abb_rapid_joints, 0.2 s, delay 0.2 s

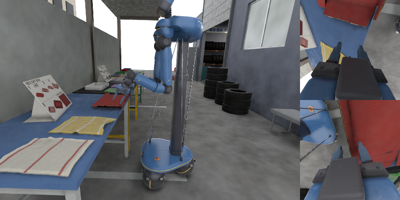R joints -30 -3 117 -3 -109 -60, 385 -56 855, 11 0 -99, 99 -2 11, 50. L joints 19 -14 130 10 -89 -108, 426 295 899, 49 -1 -87, -87 2 -49, 52. Torso joints 681. Base. Camera 196 1505 1232, -2 -97 -26, -100 1 3
T_ROB_R: MoveAbsJ [-29.6,-3.0,117.1,-3.4,-108.7,-60.2], vmax, fine, tool0;
T_ROB_R: g_MoveTo 50.0;
T_ROB_L: MoveAbsJ [19.0,-13.7,130.5,9.9,-88.9,-108.0], vmax, fine, tool0;
T_ROB_L: g_MoveTo 51.9;
Set_torso [681.0];
Set_base [0.0,0.0,0.0];

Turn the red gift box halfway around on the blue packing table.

T_ROB_R: MoveAbsJ [-29.8,-3.0,117.1,-3.4,-108.7,-60.1], vmax, fine, tool0;
T_ROB_R: g_MoveTo 12.6;
Set_base [-0.1,0.0,0.0];
